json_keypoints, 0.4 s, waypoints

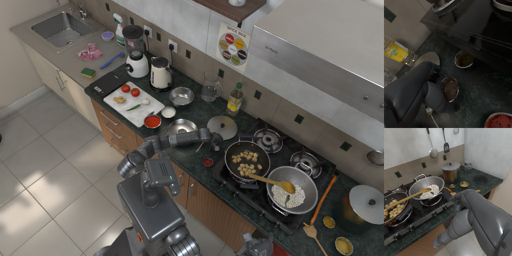R 300 -343 354, 40 58 -71, 82 -57 0, 72, tips 15 -12 123, 15 105 124, 6 44 75, -10 40 66, -22 39 60. L 585 226 28, -1 0 -100, -100 1 1, 48, tips 15 -4 125, 15 -90 126, 6 -43 74, -10 -40 66, -21 -39 59. Base. Camera -150 -412 1499, 38 46 -80, 81 -58 5
{"right": {"points": [251.8, -412.3, 438.9, 262.5, -316.9, 353.5, 337.9, -369.2, 353.8], "thumb": [15.1, -12.3, 123.0], "index": [14.9, 105.4, 123.6], "middle": [6.0, 43.6, 74.8], "ring": [-9.8, 39.9, 66.0], "little": [-21.6, 39.4, 59.8]}, "left": {"points": [586.6, 226.1, 147.6, 551.4, 226.5, 28.0, 619.4, 225.7, 27.3], "thumb": [14.7, -3.6, 124.7], "index": [14.9, -89.8, 125.6], "middle": [6.1, -43.4, 74.2], "ring": [-9.7, -40.1, 66.1], "little": [-21.4, -38.7, 59.3]}, "base": [0.0, 0.0, 0.000]}

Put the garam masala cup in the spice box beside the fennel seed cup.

{"right": {"points": [251.8, -412.3, 438.8, 262.5, -316.8, 353.4, 338.2, -369.4, 353.8], "thumb": [14.9, -12.0, 123.1], "index": [14.8, 105.7, 124.2], "middle": [6.3, 44.0, 75.2], "ring": [-9.7, 40.7, 66.5], "little": [-21.4, 39.4, 59.8]}, "left": {"points": [586.8, 226.6, 146.6, 554.2, 227.0, 26.9, 617.3, 226.2, 26.4], "thumb": [14.7, -6.6, 124.7], "index": [14.9, -85.8, 125.6], "middle": [6.1, -43.4, 74.3], "ring": [-9.7, -40.1, 66.2], "little": [-21.1, -38.8, 58.6]}, "base": [0.1, 0.1, 0.000]}
